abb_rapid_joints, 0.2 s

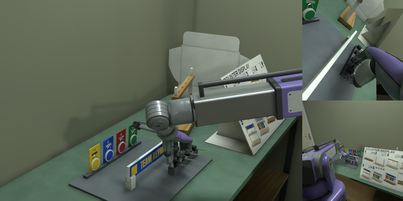R joints -32 80 199 -29 -103 120, 612 249 49, -8 0 -100, 0 -100 0, 24, tips 15 28 122, 24 67 123, 6 67 123, -9 32 78, -18 33 70. Torso joints 694. Base. Camera 79 1247 697, 50 -79 -36, -84 -54 2
MoveAbsJ [-32.5,79.6,198.7,-28.8,-103.3,120.4], vmax, fine, tool0;
g_MoveTo 24.1;
Set_thumb [15.1,28.2,122.2];
Set_index [23.6,67.2,122.8];
Set_middle [6.3,67.3,123.1];
Set_ring [-8.7,31.5,78.3];
Set_little [-18.5,32.6,70.4];
Set_torso [693.6];
Set_base [0.0,0.0,0.0];

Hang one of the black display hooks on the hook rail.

MoveAbsJ [-32.5,79.7,198.7,-28.8,-103.3,120.3], vmax, fine, tool0;
g_MoveTo 16.8;
Set_thumb [15.1,33.2,122.2];
Set_index [23.6,64.2,122.8];
Set_middle [6.3,62.3,123.1];
Set_ring [-8.7,31.0,78.1];
Set_little [-18.2,32.9,70.8];
Set_base [0.1,0.0,0.0];
